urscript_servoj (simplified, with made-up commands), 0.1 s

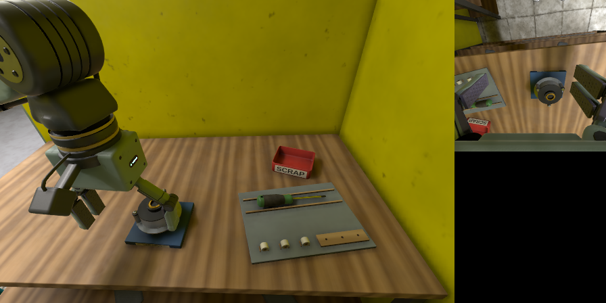R joints -29 115 56 119 51 104 78, 471 -209 238, 0 0 -100, 0 100 0, 120. Torso joints 607. Base. Camera 291 -400 511, 80 16 -58, 15 -99 -6
servoj([-0.5135, 1.9993, 0.9706, 2.0777, 0.8859, 1.8206, 1.3538])
rq_move(0)
set_torso([0.607])
set_base([0.000, 0.000, 0.0000])

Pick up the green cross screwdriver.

set_base([-0.004, -0.037, -0.0394])
